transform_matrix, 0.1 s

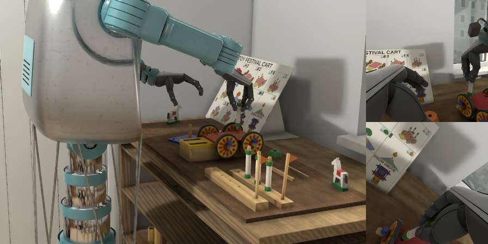R 534 68 917, 0 0 -100, 98 -18 0, 4, tips 16 36 124, 21 53 125, 4 57 126. L 430 258 923, 26 -71 -65, -94 -4 -34, 89, tips 15 5 124, 21 -98 125, 4 -99 125. Base. Camera -366 -1599 1307, 38 90 -23, 92 -38 2
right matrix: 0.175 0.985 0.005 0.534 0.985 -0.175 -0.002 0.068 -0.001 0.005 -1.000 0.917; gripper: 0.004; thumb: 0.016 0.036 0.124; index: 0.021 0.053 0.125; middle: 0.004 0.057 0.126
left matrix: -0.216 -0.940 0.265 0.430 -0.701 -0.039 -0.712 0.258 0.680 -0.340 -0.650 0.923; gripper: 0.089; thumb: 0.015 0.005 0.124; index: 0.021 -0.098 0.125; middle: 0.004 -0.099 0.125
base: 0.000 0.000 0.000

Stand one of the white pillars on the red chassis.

right matrix: 0.175 0.984 0.025 0.533 0.984 -0.174 -0.035 0.069 -0.030 0.031 -0.999 0.915; gripper: 0.000; thumb: 0.015 0.043 0.122; index: 0.021 0.051 0.124; middle: 0.005 0.051 0.124
left thumb: 0.016 0.005 0.124; index: 0.021 -0.099 0.125; middle: 0.004 -0.099 0.126
